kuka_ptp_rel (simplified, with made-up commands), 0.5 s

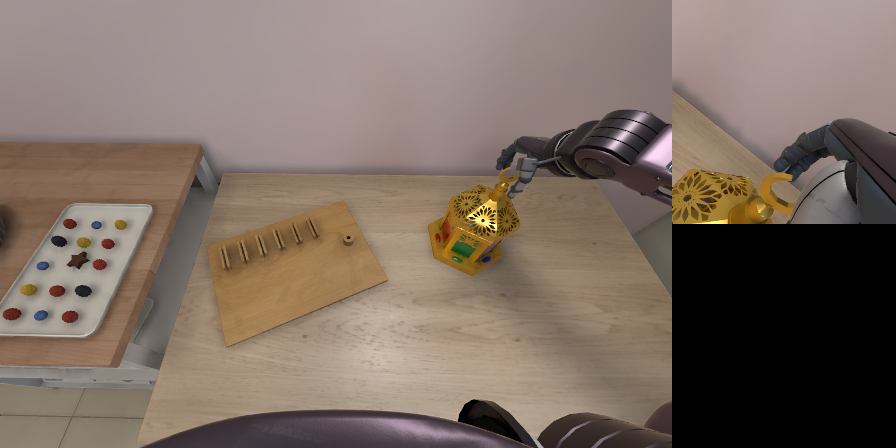R joints 103 78 -111 115 57 -53 53, 493 -323 233, 7 1 -100, 100 -7 7, 52, tips 12 5 105, 20 70 106, 6 70 106, -9 34 51, -19 34 45. Torso joints 671. Base. Head 0 56. Camera 122 -3 630, 56 0 -83, 0 -100 0

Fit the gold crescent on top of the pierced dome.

PTP_REL {A1 0.79, A2 0.11, A3 0.78, A4 0.32, A5 1.19, A6 -1.23, A7 -0.72}
GRIP(80.6)
SET_thumb({thumb_x 0.0, thumb_y -2.0, thumb_z -0.7})
SET_index({index_x 0.1, index_y 5.2, index_z -1.1})
SET_middle({middle_x 0.0, middle_y 4.8, middle_z 0.2})
SET_ring({ring_x 0.1, ring_y -0.1, ring_z 0.9})
SET_little({little_x 1.0, little_y -1.5, little_z 3.3})
